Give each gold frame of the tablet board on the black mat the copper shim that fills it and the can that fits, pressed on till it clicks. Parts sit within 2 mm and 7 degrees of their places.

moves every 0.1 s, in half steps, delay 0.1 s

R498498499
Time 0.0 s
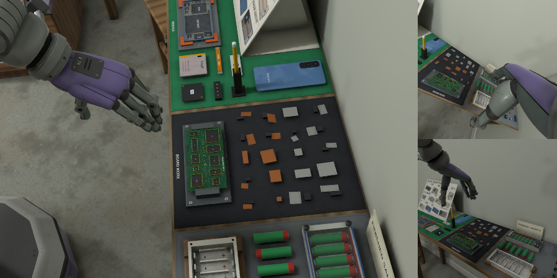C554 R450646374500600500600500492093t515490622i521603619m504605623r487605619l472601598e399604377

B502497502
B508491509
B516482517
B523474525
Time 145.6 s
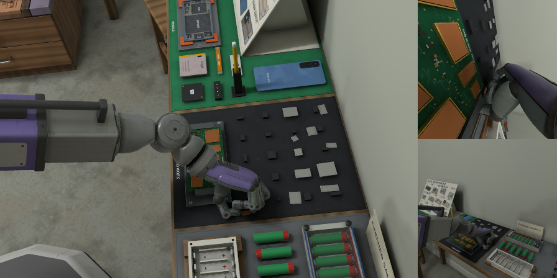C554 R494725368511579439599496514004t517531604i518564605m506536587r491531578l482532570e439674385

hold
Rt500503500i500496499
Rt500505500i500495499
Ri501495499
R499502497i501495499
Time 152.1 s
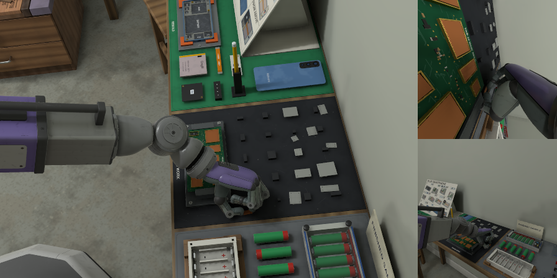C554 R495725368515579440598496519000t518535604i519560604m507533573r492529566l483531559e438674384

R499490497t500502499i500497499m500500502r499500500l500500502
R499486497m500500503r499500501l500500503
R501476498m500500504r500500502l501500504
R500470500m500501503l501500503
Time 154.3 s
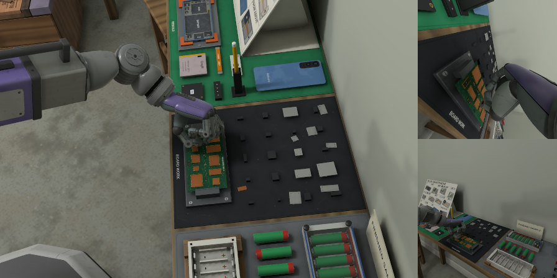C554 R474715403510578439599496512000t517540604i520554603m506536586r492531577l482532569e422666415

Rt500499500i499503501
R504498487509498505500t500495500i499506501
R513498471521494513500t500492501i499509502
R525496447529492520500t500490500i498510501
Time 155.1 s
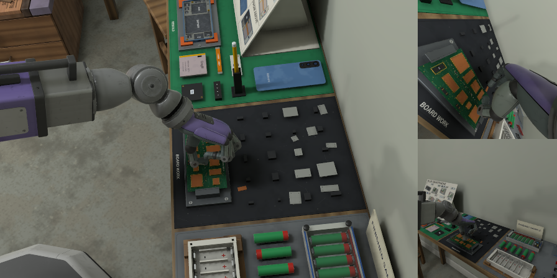C554 R481715390498591460598510518012t517526605i517569605m506536587r492531578l482532570e433658394

R524496449529496520500t500496500
R513498473521498515500
R504502489
R501502498502500501500
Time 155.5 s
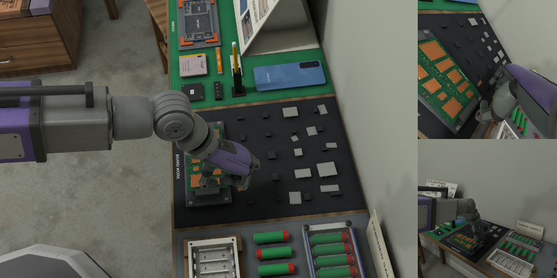C554 R487715380486597478596519523023t516519606i517577605m506536587r492531578l482532570e444654377

hold
hold
R496500501507504513500
R494502500511510524500
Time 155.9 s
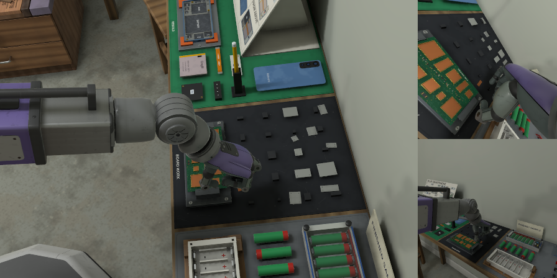C554 R487715380485597479595520523023t517519606i517577605m506536587r492531578l482532570e446654376

R493504502514514529500
R491506503516514530500
R489506503515514532500
R487504502513516531500
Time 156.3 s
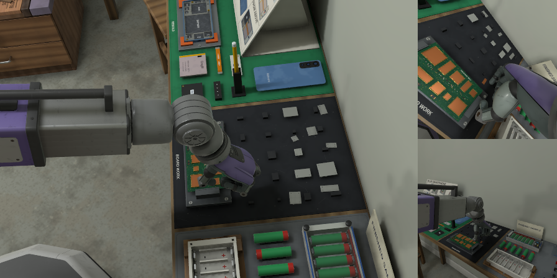C554 R484716381463592492591538517023t517519606i517577605m506536587r492531578l482532570e455654373

R489502501514516529500
R494504500514516528500
R498510499509510518500
R498518499
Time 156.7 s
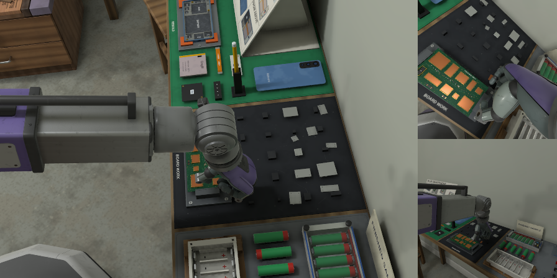C554 R482717382444583506583555511023t517519606i517577605m506536587r492531578l482532570e463656370

R498520499
R498516499500500500500
R500510500
R500508500
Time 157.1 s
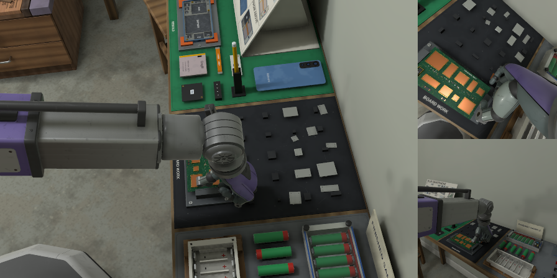C554 R482721382443582506582556511023t517519606i517577605m506536587r492531578l482532570e463658370

hold
hold
hold
R503500499
R511500499
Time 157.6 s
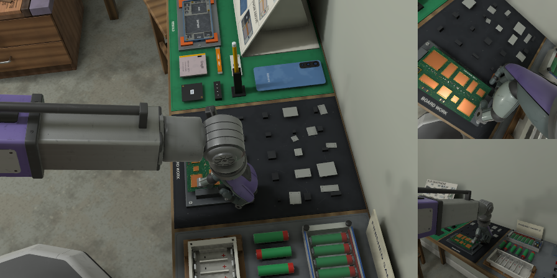C554 R482722382443582506582556511023t517519606i517577605m506536587r492531578l482532570e463659370

R516500501
R520500502
R520500502i499501501
R518498502i499502501
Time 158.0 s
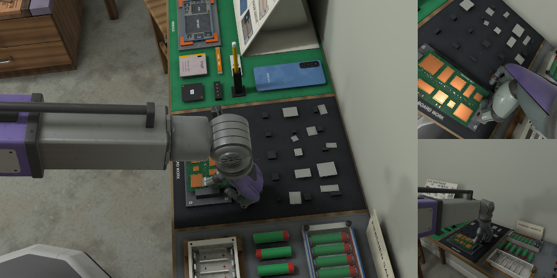C554 R485722382443582506582556511022t517519606i517576605m506536587r492531578l482532570e466660370

R518498502
R518500502
R516500501
Ri499503501
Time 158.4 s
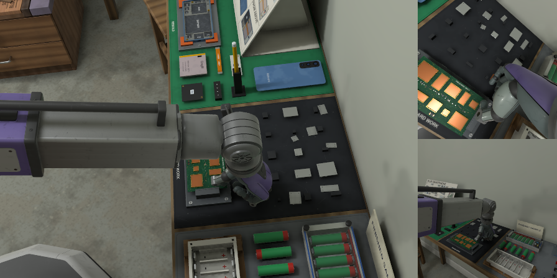C554 R490722383443582506582556511022t517519606i517576605m506536587r492531578l482532570e471660371

hold
Ri499504501
hold
R498498499t500503499i500497501
R496492499t501506498i501493500
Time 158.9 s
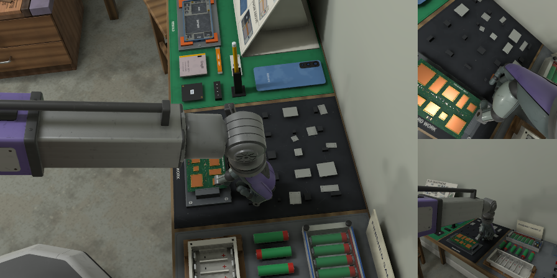C554 R490722383443582506582556511022t517519606i516576605m506536587r492531578l482532570e472660371

R494484498t501509498i501490499
R496472499t501509499i501494499
R500472500495496494500t500503500i500495500
R502484501488490486500i500497500
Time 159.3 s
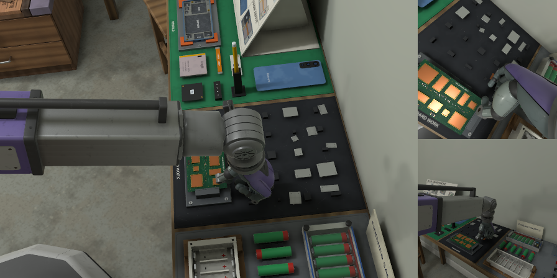C554 R490718383444582506582555511008t518529604i518567605m506536587r492531578l482532570e470656371

R506496500482486478500t500499500
R508500500481484475500t500502500
R510500503479486474500t500501499i500497499
R510500503479486474500t500506498i501492497m500499497r500499497l501499498
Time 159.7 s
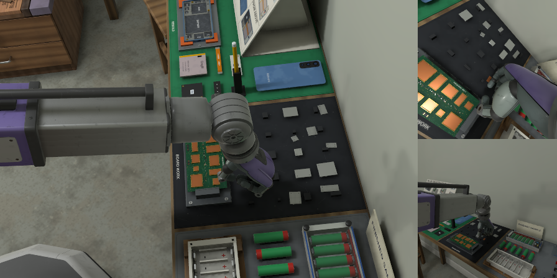C554 R492718383455589492588545513007t517529604i518565605m506536587r492531578l482532570e466655376

R510500503479486474500t500502500i500499500m501500500r499500500l500500501
R510500501479488474500i499502501m500500501
R510500501479490474500i499504501r500500501
R510500501477490474500
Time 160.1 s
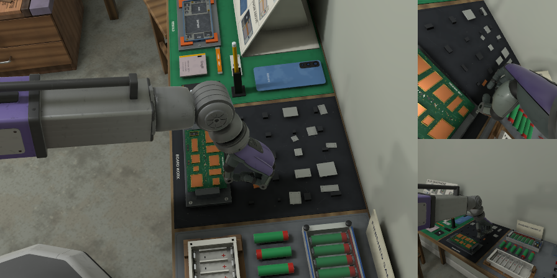C554 R495718383477593472594529516003t517532604i518563605m506536587r491531578l481532570e457657384

R510500503477492474500i500501500
R510500501477492474500
R510500501479494474500l501500500
R510500501479494474500
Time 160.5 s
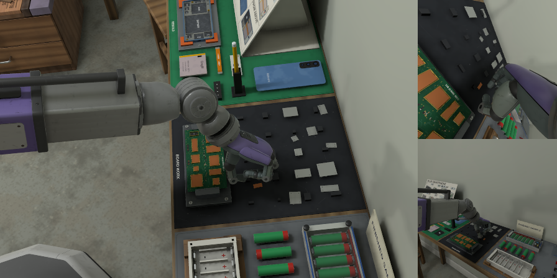C554 R499718383496590456597513519004t517531604i518564605m506536587r491531579l481532571e450662391

R508502502477496474500
R506500502477496474500
R504500501483498480500
R501502498493498489500
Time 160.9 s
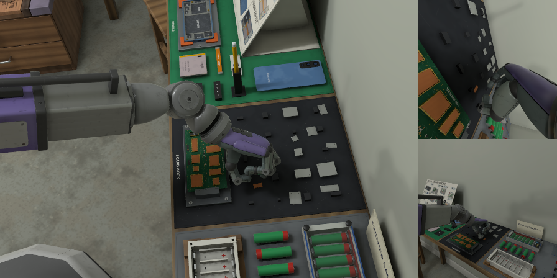C554 R501718383514580442598498521004t517531604i518564605m506536587r491531578l482532570e445668396

hold
hold
R500500500
hold
